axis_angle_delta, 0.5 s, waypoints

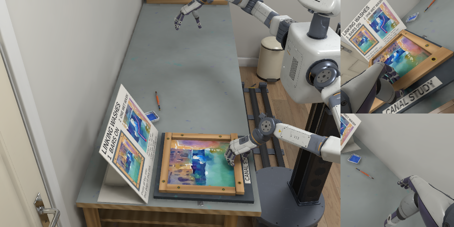R 519 -422 1140, 0 0 -100, 100 0 0, 96, tips 15 -12 123, 21 106 124, 4 106 125, -13 107 122, -28 104 102. L 413 277 866, 1 0 -100, -98 21 -1, 24, tips 16 -27 124, 21 -66 125, 4 -66 125, -12 -66 122, -28 -64 110. Base. Camera 788 1311 1934, -8 -79 -61, -99 10 -1

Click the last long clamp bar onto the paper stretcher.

right position: 0.0 0.0 0.0; thumb: 0.0 0.0 0.0
left position: 0.1 0.1 -1.3; rotation: -0.37 0.93 -0.03 0.5; gripper: 0.9; thumb: 0.3 -3.9 -1.8; index: -0.1 2.2 -0.8; middle: 0.0 1.3 -0.5; ring: 0.1 0.5 -0.2; little: 0.0 0.0 0.0
base: 0.0 -0.1 0.0
